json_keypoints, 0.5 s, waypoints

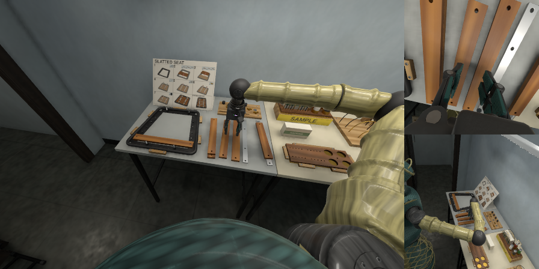R 616 -351 63, 0 0 -100, -48 -88 0, 46. Base. Head -18 45. Camera 127 -25 593, 67 -22 -71, -31 -95 0
{"arm": {"points": [615.8, -350.4, 182.5, 631.9, -321.7, 62.4, 599.8, -379.9, 62.6]}, "base": [0.0, 0.0, 0.000], "head": [-0.316, 0.785]}

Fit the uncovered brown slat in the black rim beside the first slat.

{"arm": {"points": [605.1, -376.7, 176.0, 620.8, -348.2, 55.8, 588.8, -406.4, 56.2]}, "base": [0.1, 0.0, 0.001], "head": [-0.314, 0.785]}
